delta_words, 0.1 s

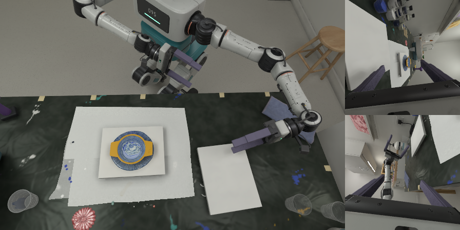R 136 665 492, 85 14 -52, -12 99 8, 128. L 277 659 188, -90 35 -27, -33 -94 -9, 128. Camera 809, 7 90 42, 100 -7 0

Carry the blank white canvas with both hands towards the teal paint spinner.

R down 12 L down 11
